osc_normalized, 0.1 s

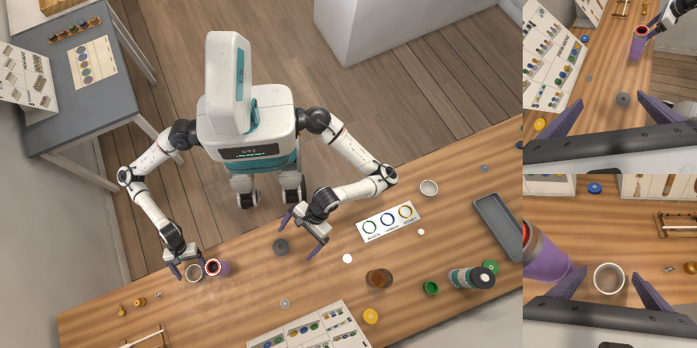R 520 -313 60, 54 7 -84, 13 -99 0, 106. L 444 127 260, 35 -41 -85, -77 -64 0, 128. Base. Camera 584 133 1389, -34 -9 -94, 6 99 -12

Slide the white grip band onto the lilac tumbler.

[0.003, -0.003, -0.057, 0.000, 0.000, 0.000, -0.52, 0.000, 0.000, 0.000, 0.000, 0.000, 0.000, -1.00, 0.000, 0.000, 0.000]
